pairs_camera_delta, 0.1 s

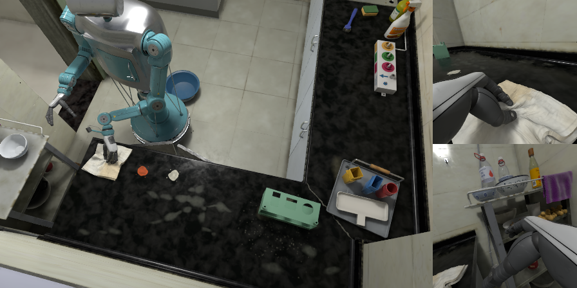R -813 -132 1510, 39 92 10, -82 39 -41, 96, tips 15 -12 123, 21 106 124, 4 106 125. L -585 85 1536, -36 80 49, -74 -56 38, 17, tips 16 -29 125, 21 -53 126, 5 -68 125. Base. Camera 1449, -1 -41 -91

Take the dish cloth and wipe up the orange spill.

R: position x=+0 y=+0 z=+0 | L: position x=+36 y=+8 z=-2 rotation rx=+0.7 ry=-1.2 rz=-2.2 grip=-17 thumb thumb_x=-1 thumb_y=-5 thumb_z=-1 index index_x=+0 index_y=+5 index_z=-1 middle middle_x=-1 middle_y=+4 middle_z=+0 | base forward=+0 left=+0 turn_left=+0.0
